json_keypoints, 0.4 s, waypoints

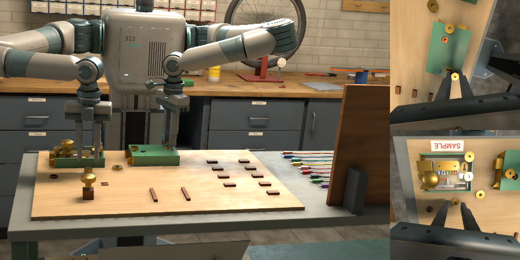R 530 -218 942, 0 0 -100, 15 99 0, 37. L 392 53 943, 0 0 -100, -92 -38 0, 22. Base. Camera 2021 -291 1481, -93 24 -28, 23 97 7
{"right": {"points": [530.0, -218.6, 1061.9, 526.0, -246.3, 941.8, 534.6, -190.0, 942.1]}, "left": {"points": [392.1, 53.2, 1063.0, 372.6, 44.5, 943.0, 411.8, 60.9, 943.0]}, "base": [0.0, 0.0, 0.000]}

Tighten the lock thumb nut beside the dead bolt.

{"right": {"points": [529.9, -218.3, 1062.2, 526.0, -246.0, 942.1, 534.7, -189.7, 942.4]}, "left": {"points": [390.6, 54.6, 1063.3, 377.9, 64.4, 943.2, 404.6, 44.2, 943.4]}, "base": [0.1, -0.1, 0.000]}
